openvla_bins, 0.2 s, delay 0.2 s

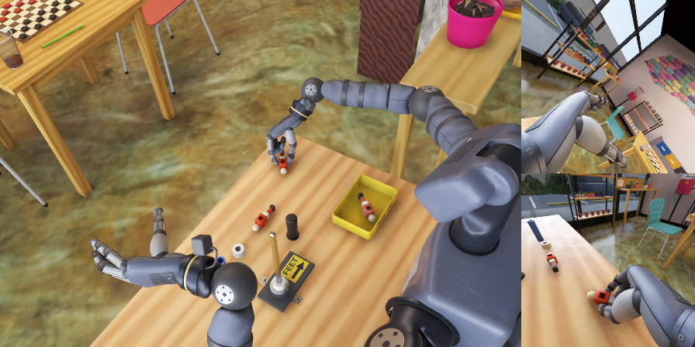R 64 -37 1418, 10 96 27, -99 8 6, 10, tips 15 28 125, 15 64 126, 7 43 74, -10 40 66, -22 40 60. L -230 98 841, -50 -60 62, 85 -46 25, 96, tips 15 12 123, 21 -106 124, 4 -106 125, -13 -107 122, -28 -104 102. Camera 1082, -10 -64 -76

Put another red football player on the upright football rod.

127 119 115 128 128 128 0 129 137 125 129 120 125 128 128 126 128 128 127 129 128 127 128 128 128 128 128 128 255 128 128 128 128 128 128 128 128 128 128 128 128 128 128 128
